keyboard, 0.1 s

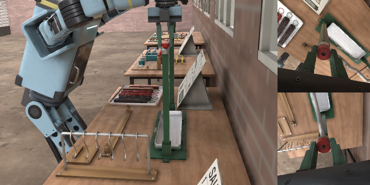R 86 143 1048, 0 100 0, 99 0 -13, 27. L 153 143 1497, 1 100 1, 32 1 -95, 27. Base. Camera 576, -1 29 96, 100 4 0

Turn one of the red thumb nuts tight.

R> e11 x27 L> e11 x27
